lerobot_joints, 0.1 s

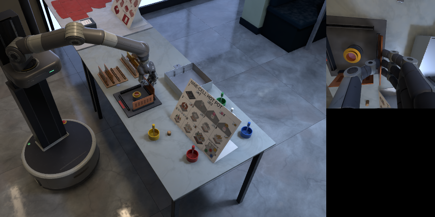R joints -32 64 32 67 -50 60 -23, 517 559 916, 4 11 -99, 27 96 12, 0, tips 0 -12 175, 30 9 178, 0 10 178, -30 10 178. Torso joints 842. Base. Camera 1610 -412 2199, -48 49 -73, 71 70 0
{"j1.pos": -32.2, "j2.pos": 63.6, "j3.pos": 32.5, "j4.pos": 67.4, "j5.pos": -49.9, "j6.pos": 60.1, "j7.pos": -23.0, "grip.pos": 0, "thumb_x.pos": 0.0, "thumb_y.pos": -12.4, "thumb_z.pos": 175.5, "index_x.pos": 30.3, "index_y.pos": 9.2, "index_z.pos": 178.2, "middle_x.pos": 0.0, "middle_y.pos": 9.6, "middle_z.pos": 178.1, "ring_x.pos": -30.3, "ring_y.pos": 10.2, "ring_z.pos": 177.8, "t1.pos": 842.4, "forward.pos": 0.0, "left.pos": 0.0, "turn_left.pos": 0.0}

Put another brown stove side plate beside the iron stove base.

{"j1.pos": -32.1, "j2.pos": 63.3, "j3.pos": 32.3, "j4.pos": 68.4, "j5.pos": -49.8, "j6.pos": 58.8, "j7.pos": -21.6, "grip.pos": 0, "thumb_x.pos": 0.0, "thumb_y.pos": 0.4, "thumb_z.pos": 169.0, "index_x.pos": 30.3, "index_y.pos": 1.5, "index_z.pos": 175.2, "middle_x.pos": 0.0, "middle_y.pos": 2.1, "middle_z.pos": 175.4, "ring_x.pos": -30.3, "ring_y.pos": 4.3, "ring_z.pos": 175.1, "t1.pos": 842.5, "forward.pos": 0.0, "left.pos": 0.0, "turn_left.pos": 0.0}
